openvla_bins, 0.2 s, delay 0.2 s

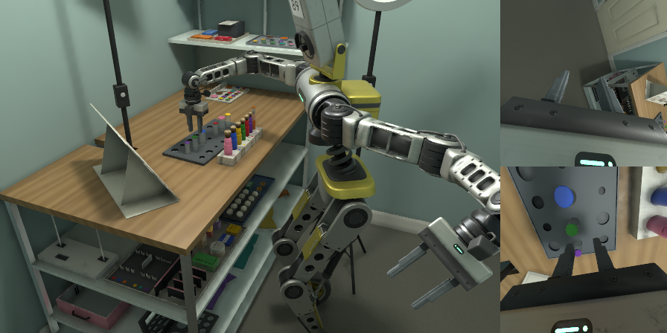R -227 -155 1686, 1 87 49, 92 19 -35, 33. L 266 205 689, -71 66 26, -50 -73 47, 50. Base. Camera 1606, 0 -87 -49

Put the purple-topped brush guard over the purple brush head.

122 132 125 128 128 128 77 128 128 128 128 128 128 117 128 128 128
